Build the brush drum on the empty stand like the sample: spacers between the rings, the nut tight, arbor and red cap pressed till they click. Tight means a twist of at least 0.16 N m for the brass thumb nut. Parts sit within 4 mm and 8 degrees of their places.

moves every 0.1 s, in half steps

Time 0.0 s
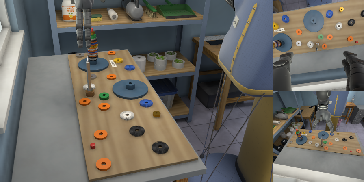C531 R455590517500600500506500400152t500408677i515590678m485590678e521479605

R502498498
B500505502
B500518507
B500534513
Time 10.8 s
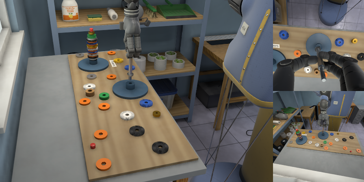C531 R500618532500600500529500404000t500487658i515509660m485509660e526491631

R505514488
R505516490500498502500
R504512494
R504512498
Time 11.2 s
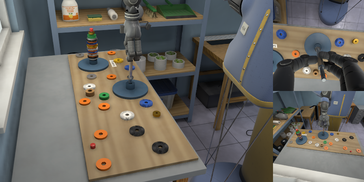C531 R500622531500600500529500404000t500487658i515509660m485509660e524492629

R502512502
R500512508
R501510510
R500512508
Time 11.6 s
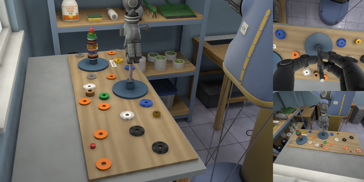C531 R500625532500600500529500404000t500487658i515509660m485509660e523495630

R502512502
R502508500
R502502498
hold
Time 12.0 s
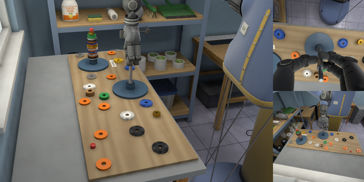C531 R500627533500600500529500404000t500487659i515509660m485509660e522496630

hold
hold
R504500498t500502499i500498499m500498499e502500502
Rt500500499i500499500m500499500
R502500498t500498500i500502500m500502500
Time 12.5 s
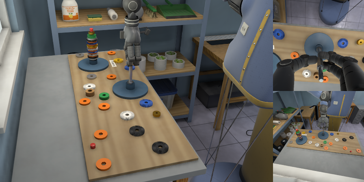C531 R500628533500600500529500404000t500487659i515509660m485509660e522496630

R502502500t500497500i500503500m500503500
R502516500t500496500i500505500m500505500
R502532498t500493500i500510500m500510500
R502542496t500491500i500513500m500514500
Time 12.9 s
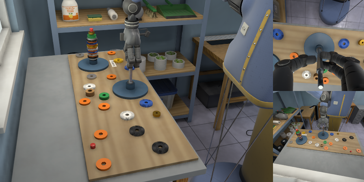C531 R500631533500600500529500404010t500482659i515514660m485515660e521498629

R504540496i500510500m500510500
R504532498m500505500e488520499
R504524498e490516499
R504520498e490518501
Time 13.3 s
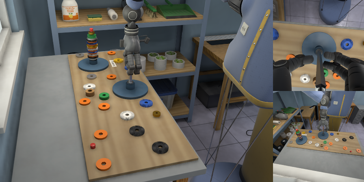C531 R500638533499600500529500404026t500475659i515523660m485524660e518502628

R502528498e488522501
R500532500e488524501
Re490520499
R504532500
